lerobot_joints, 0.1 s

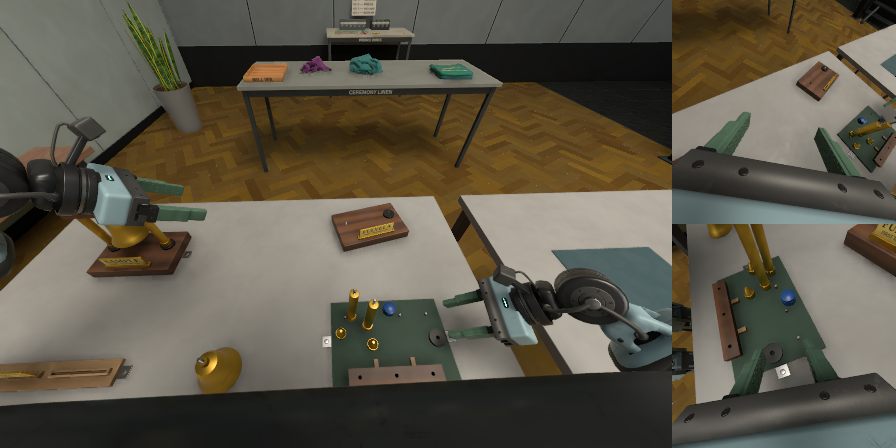R joints 4 63 1 131 -90 65 -50, 322 -256 887, 12 65 -75, 98 -18 0, 53. L joints 54 60 -15 124 -97 72 -2, 488 262 1086, 53 -55 -65, -72 -70 1, 90. Torso joints 453. Base. Camera 164 -4 1367, 67 -3 -74, -4 -100 0
{"right_j1.pos": 3.6, "right_j2.pos": 63.1, "right_j3.pos": 0.7, "right_j4.pos": 130.7, "right_j5.pos": -90.2, "right_j6.pos": 64.8, "right_j7.pos": -50.5, "right_grip.pos": 48, "left_j1.pos": 54.4, "left_j2.pos": 60.4, "left_j3.pos": -14.6, "left_j4.pos": 123.7, "left_j5.pos": -97.4, "left_j6.pos": 71.8, "left_j7.pos": -2.0, "left_grip.pos": 82, "t1.pos": 453.4, "forward.pos": 0.0, "left.pos": 0.0, "turn_left.pos": 0.0}

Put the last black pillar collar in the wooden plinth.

{"right_j1.pos": -2.7, "right_j2.pos": 61.8, "right_j3.pos": 3.9, "right_j4.pos": 132.7, "right_j5.pos": -91.4, "right_j6.pos": 64.2, "right_j7.pos": -52.9, "right_grip.pos": 48, "left_j1.pos": 54.9, "left_j2.pos": 60.3, "left_j3.pos": -14.6, "left_j4.pos": 123.7, "left_j5.pos": -97.4, "left_j6.pos": 72.1, "left_j7.pos": -1.8, "left_grip.pos": 82, "t1.pos": 452.0, "forward.pos": -0.2, "left.pos": 0.1, "turn_left.pos": 0.0}
